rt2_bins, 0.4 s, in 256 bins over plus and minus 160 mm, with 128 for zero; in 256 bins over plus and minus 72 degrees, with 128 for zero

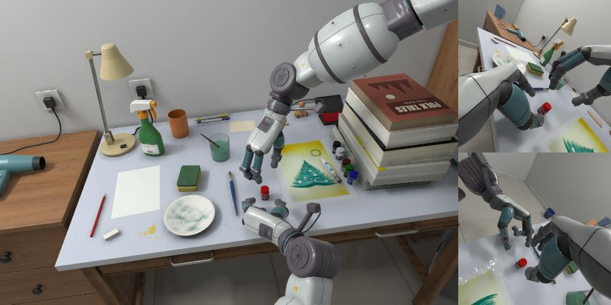R 691 -347 115, 2 0 -100, 17 98 0, 54, tips 21 20 153, 34 95 155, 9 95 155. L 654 -291 50, 44 -79 -43, -87 -49 1, 32, tips 21 -22 153, 22 -94 155, 9 -54 93. Camera 327 188 713, 53 -57 -63, -77 -63 -8

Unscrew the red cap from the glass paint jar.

0 128 128 128 128 128 128 137 128 128 128 128 128 128 128 128 128 135 119 119 128 128 128 202 128 123 128 128 132 128 128 128 128
